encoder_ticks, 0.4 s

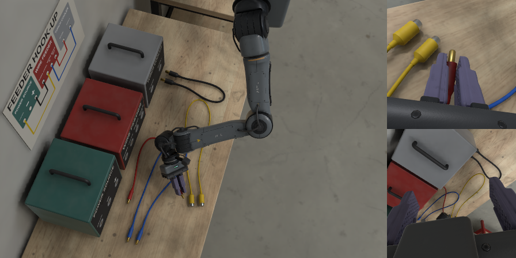R joints 149 -1 -122 85 -50 61 -120, 454 59 552, 2 13 -99, -81 -57 -9, 94. L joints -23 46 11 92 -18 -95 -32, 249 689 64, -32 72 -61, 79 56 25, 14. Torso joints 558. Base. Camera 203 1256 1913, 1 -41 -91, -100 -6 2
3745,2041,664,3011,1476,2740,679,94,1792,2567,2171,3091,1843,968,1681,14,558,0,0,2048

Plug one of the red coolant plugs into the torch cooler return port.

3745,2040,664,3011,1476,2740,679,94,1780,2571,2184,3083,1842,983,1677,0,558,0,0,2048
